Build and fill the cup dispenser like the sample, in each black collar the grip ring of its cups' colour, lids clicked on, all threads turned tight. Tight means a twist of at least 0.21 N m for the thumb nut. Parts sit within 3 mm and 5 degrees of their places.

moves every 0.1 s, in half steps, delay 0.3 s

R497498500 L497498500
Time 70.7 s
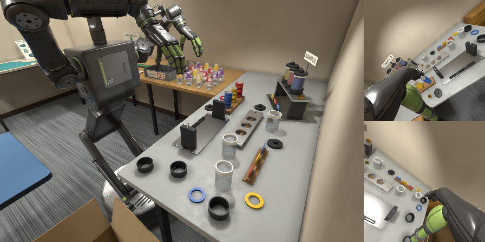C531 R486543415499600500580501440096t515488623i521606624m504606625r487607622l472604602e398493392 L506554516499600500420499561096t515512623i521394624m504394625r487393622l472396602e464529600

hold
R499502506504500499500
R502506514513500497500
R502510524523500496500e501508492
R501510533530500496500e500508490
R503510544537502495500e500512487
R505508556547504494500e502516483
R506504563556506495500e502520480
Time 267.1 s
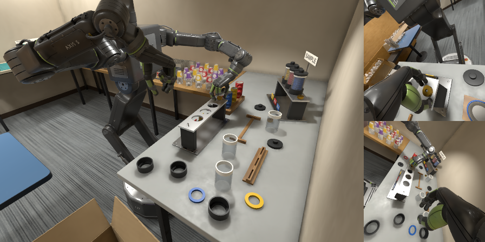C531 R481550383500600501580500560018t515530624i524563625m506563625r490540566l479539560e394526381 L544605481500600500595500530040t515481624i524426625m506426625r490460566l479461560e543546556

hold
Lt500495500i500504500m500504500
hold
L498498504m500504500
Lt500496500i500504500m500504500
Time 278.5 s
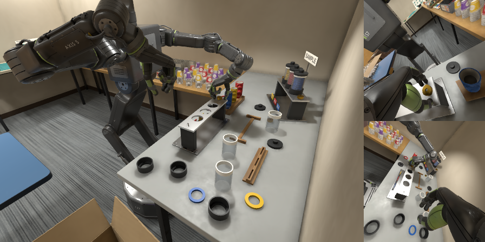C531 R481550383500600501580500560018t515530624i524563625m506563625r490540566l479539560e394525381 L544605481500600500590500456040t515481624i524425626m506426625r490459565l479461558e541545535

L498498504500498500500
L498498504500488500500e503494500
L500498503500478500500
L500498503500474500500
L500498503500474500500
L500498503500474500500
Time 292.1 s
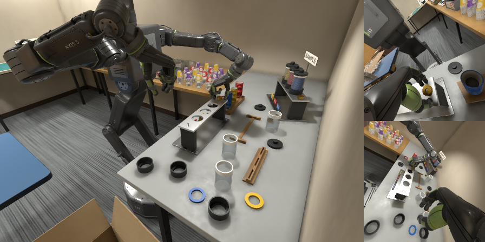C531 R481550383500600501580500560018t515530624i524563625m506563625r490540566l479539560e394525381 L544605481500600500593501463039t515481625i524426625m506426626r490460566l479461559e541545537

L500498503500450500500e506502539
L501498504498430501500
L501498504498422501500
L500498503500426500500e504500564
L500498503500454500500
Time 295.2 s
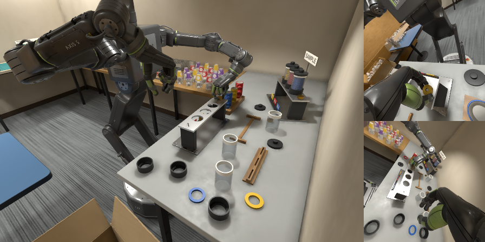C531 R481550383500600501580500560018t515530624i524563625m506563625r490540566l479539560e394526381 L544605480500600500600500508019t522471624i522434625m507439624r490459557l479459551e543547546

L498496507500550500500
L498496507502548499500t489463481i498524491m502512493
L498496507500532500500t486464482i496523491
hold
Lt486464482i496525491m501512494
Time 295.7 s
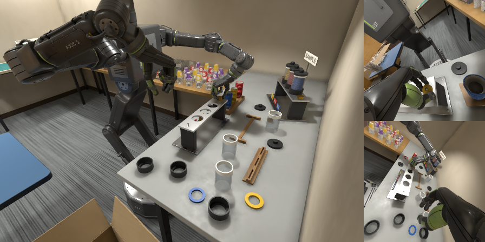C531 R481550383500600501580500560018t515530624i524563625m506563625r490540566l479539560e394526381 L544605480500600499594500465015t528468623i526433626m503442624r490458556l478458551e541545536

hold
Lt495472489i495519494m501509496
Lt512497500i498505499m501500500
Lt513520508i500494501m500496501
L512500505502500499500t512522508i502491501m499495501
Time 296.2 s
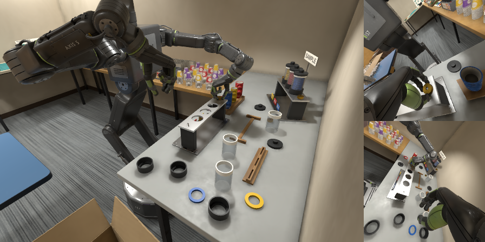C531 R481550383500600501580500560018t515530624i524563625m506563625r490540566l479539560e394526381 L543605479499600499590500457007t506462621i527434626m504446623r490458556l478458551e541545535

Lt512523507i502490501m499492501
Lt512534507i500490500m500486501r500500503l500502504
L513504510t513539507i498496500m501487501r500501504l500501503
Lt515544507r500500505l501502506
Lt517536503m501496500r500500504
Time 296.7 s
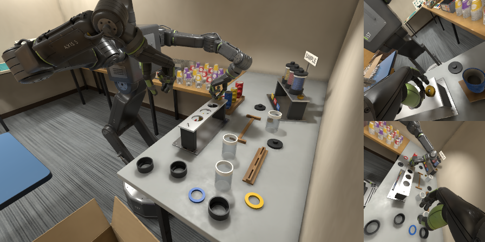C531 R480550383500600501580500560018t515530624i524563625m506563625r490540566l479539560e395525381 L542604480498600499589501455005t507453617i527429626m504438624r490458556l478458551e541545535

Lt501503500r500500504l500500503
Lt494488500i499500499m501499500r500500502l500500502
Lt493484501i499500500r500500502l500500502
Lt495490500
Lt498495500r500501501
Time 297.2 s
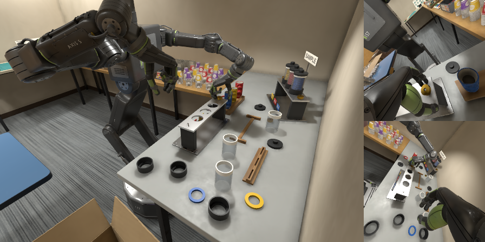C531 R482550383500600501580500560018t515530624i524563625m506563625r490540566l479539560e395525381 L545605481499600500590501456053t522494624i525426626m506426625r490458563l478460557e541545535

Lr500501501
hold
Lr500501501
hold
hold
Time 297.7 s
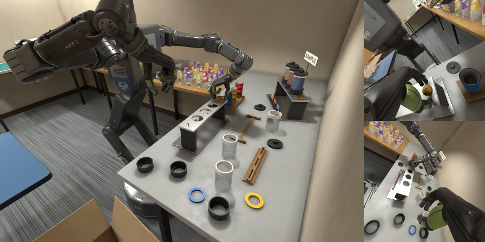C531 R481550383500600501580500560018t515530624i524563625m506563625r490540566l479539560e394525381 L544605481500600500590500456040t515481624i524426626m506426625r490459565l478461559e541545535

L498498504500466500500e505500522
L498498504500432500500
L501498504500418500500
L501498504500424500500e508504563
L500498503498452501500
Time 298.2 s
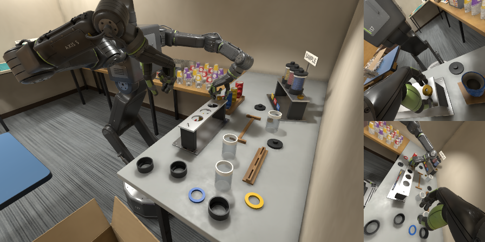C531 R481550383500600501580500560018t515530624i524563625m506563625r490540566l479539560e394526381 L544605481500600500598500479040t515481624i524426626m506426625r490460566l479461559e542546541

L498498501498482501500
hold
hold
Lt500495500i500506500m500505500
hold
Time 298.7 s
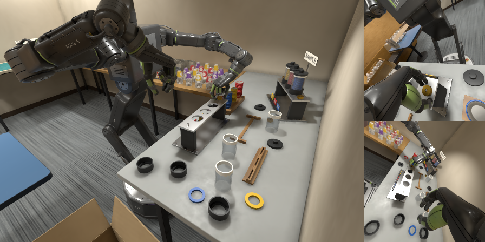C531 R481550383500600501580500560018t515530624i524563625m506563625r490540566l479539560e394526381 L544605481499600500599501517040t515481624i524426626m506426625r490460566l479461559e543546550

Lt500495500i500507500m500505500
Lt500496500i500507500m500505500
Lt500496500i500507500m500505500
Lt500496500i500502499m500505500
Lt499500500m500505500
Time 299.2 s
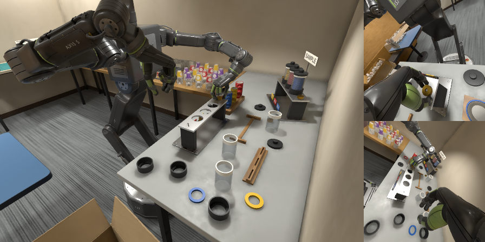C531 R481550383500600501580500560018t515530624i524563625m506563625r490540566l479539560e394526381 L544605481499600500599501516029t515476624i524432626m506431625r490460566l479461559e543546550

Lm500502500
Lt501483495i498512497m500507497r500500499
Lt503469489i497518495m499512494r500500497l500500497
Lt503471490l501500497
Lt504469488i497519494m499513494r500500497
Lr500500497l501499498
Lt506470488l501499498
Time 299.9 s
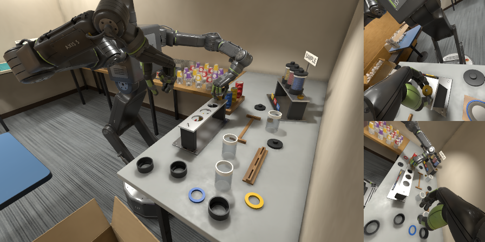C531 R481550383500600501580500560018t515530624i524563625m506563625r490540566l479539560e394525381 L544605481499600500599501516021t514472624i524435626m506437625r490460564l478461558e543546550

L498498504499504498500r500500497l500500498
L498498504499518498500r500500497l500500498
L497498503500532500500
L498498504502540499500t506466486i497522492m500514494r500499498l500499498
L498498504502542499500t505462483i497524491m500515493
L499498506500542500500t504459480i497527489m500516492r499499498l500499498
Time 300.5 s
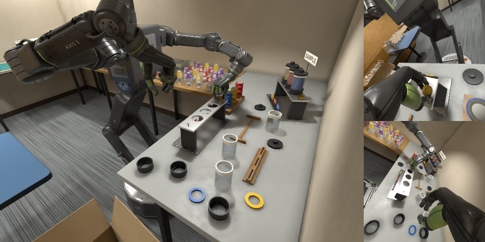C531 R481550383500600501580500560018t515530624i524563625m506563625r490540566l479539560e394526381 L544605481499600500600501507020t515472624i523435626m505438624r491460559l479460553e543546547

L499498508500542500500t502459479e493490467
L499498508500542500500t500459479m500514492r499499499l500499499
L500496510500540500500t498459480r500498499
L500496510502526499500
L500496510502510499500t494461480
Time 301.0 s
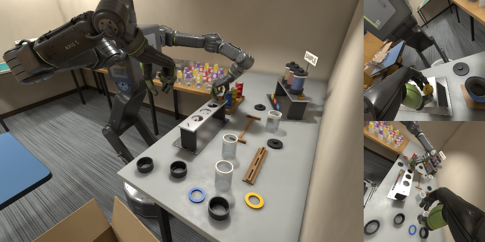C531 R481550383500600501580500560018t515530624i524563625m506563625r490540566l479539560e394526381 L544605480500600500595500470018t521471624i527435626m505441624r490459557l478459551e541545537

hold
hold
Lt495479493i496515496m501506497
Lt501500500i500501500m500501500
Lt500502500i500498500m500498500
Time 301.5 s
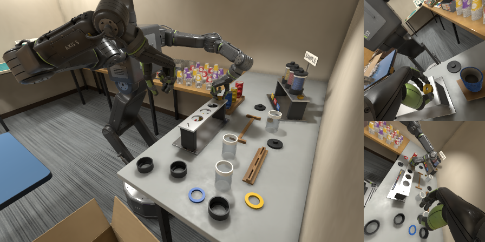C531 R481550383500600501580500560018t515530624i524563625m506563625r490540566l479539560e394525381 L544605480499600500590500457017t524470624i527434626m505442624r490457556l478458551e541545535

Lt500504500i500496500m500496500
Lt497509500i499490499m500488500r500501502l500501501
Lt493510500i498492499m501486500r500503503l501503503
Lt492506500i497496499m502485500r500502506l500501504
Lm502494500r500501504l500501503
Li499501500m501500501r500500503l500499504
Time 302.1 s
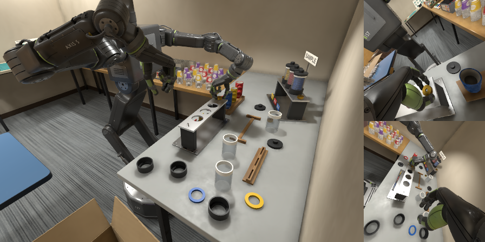C531 R481550383500600500580500560018t515530624i524563625m506563625r490540566l479539560e394525381 L544605481499600500590501456032t523477624i527427626m504433624r490458557l478459551e541545535

Lt499499501r500500502l501501504
Lr500500502l501501504
Lt499499500r500500502
Lr500500502
Lr500500502
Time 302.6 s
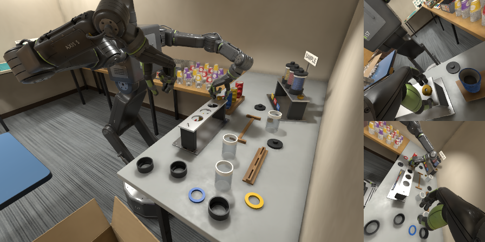C531 R481550383500600501580500560018t515530624i524563625m506563625r490540566l479539560e394526381 L544605481500600500590501456041t516481624i524425626m506425625r490460562l478460557e541545535

Lr500500502
L500498503500494500500i499501500
L498498504500482500500
L498498504500472500500
L499498506500468500500
L501498504499468498500
L501498504499470498500e505498525
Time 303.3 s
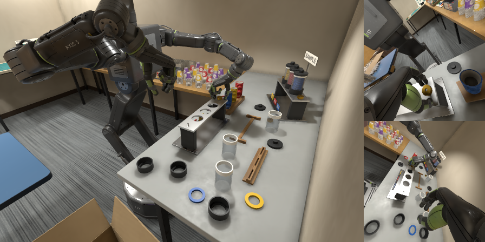C531 R481550383500600501580500560018t515530624i524563625m506563625r490540566l479539560e394526381 L544605481500600500592500462039t515480624i524426626m506426626r490460566l479461559e541545536

L498498504498470501500
L498496504498470501500
L500498503500468500500
L501498504500468500500
L499498506500470500500
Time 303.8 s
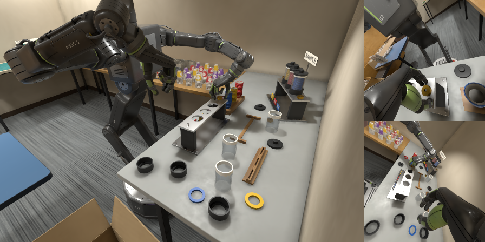C531 R481550383500600501580500560018t515530624i524563625m506563625r490540566l479539560e394526381 L544605481500600500600500492039t515480624i523426626m506426626r490460566l479461559e543546545

L499498506500470500500
L500498503498476501500
Le500494510
hold
L500498503500500500500
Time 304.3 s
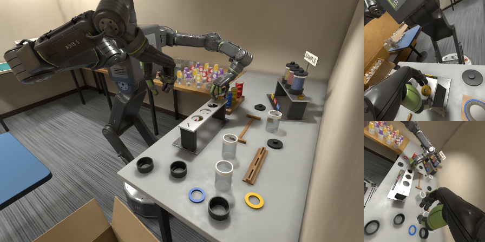C531 R481550383500600501580500560018t515530624i524563625m506563625r490540566l479539560e394526381 L544605482500600501598500521039t515480624i523426626m506426626r490460566l479461559e543547553

hold
hold
hold
L495498504t500496500i500505500m500505500
hold
L497498503t500496500i500506500m500506500
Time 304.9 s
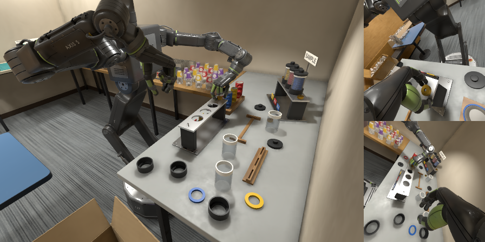C531 R481550383500600501580500560018t515530624i524563625m506563625r490540566l479539560e394526381 L544605482499600500597501524039t515480624i523426626m506426626r490460566l479461559e543546553

Lt500496500i500506500m500506500
Li500506500m500505500
L498498504499502498500t500496500i500506500m500501500
L500498503499514498500t500496500i500501499
L500498503500530500500t500493498i500505498m500505498
